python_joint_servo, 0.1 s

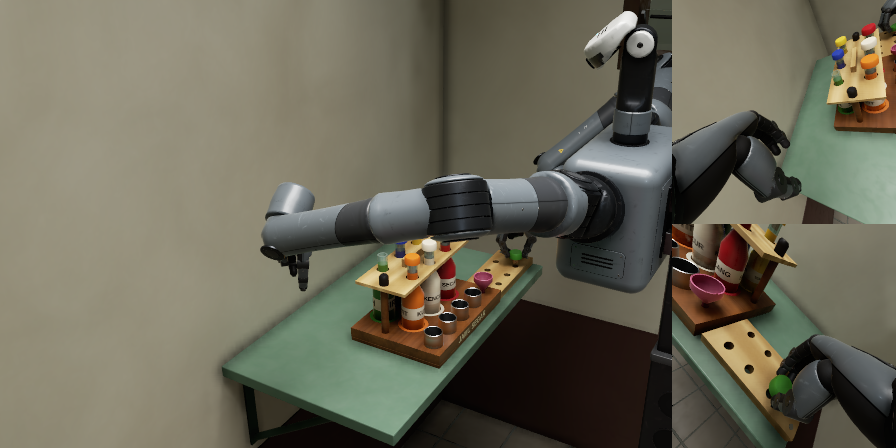R joints 76 107 -115 129 -143 19 -123, 384 -304 63, 0 0 -100, 96 28 0, 25, tips 16 26 123, 25 68 125, 6 68 125, -13 42 57. L joints 104 101 -123 91 -36 46 117, 550 379 267, 0 0 -100, -72 69 0, 45, tips 17 -16 124, 26 -78 125, 6 -77 124, -13 -40 66. Torso joints 708. Base. Camera -300 1356 960, 56 -72 -41, -81 -59 -5
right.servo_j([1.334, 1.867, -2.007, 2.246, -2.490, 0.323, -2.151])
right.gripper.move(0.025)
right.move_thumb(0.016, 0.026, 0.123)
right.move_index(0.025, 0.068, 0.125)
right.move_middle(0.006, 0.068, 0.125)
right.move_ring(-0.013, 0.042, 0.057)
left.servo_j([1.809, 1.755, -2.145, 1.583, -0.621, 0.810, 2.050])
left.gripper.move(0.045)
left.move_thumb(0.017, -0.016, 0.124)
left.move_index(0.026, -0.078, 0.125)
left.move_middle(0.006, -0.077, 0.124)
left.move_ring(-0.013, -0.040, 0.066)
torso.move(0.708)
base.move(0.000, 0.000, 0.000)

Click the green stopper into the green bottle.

right.servo_j([1.334, 1.866, -2.008, 2.245, -2.490, 0.322, -2.150])
right.gripper.move(0.010)
right.move_thumb(0.023, 0.068, 0.103)
right.move_index(0.023, 0.044, 0.116)
right.move_middle(0.006, 0.044, 0.114)
right.move_ring(-0.013, 0.042, 0.056)
left.move_ring(-0.013, -0.040, 0.067)
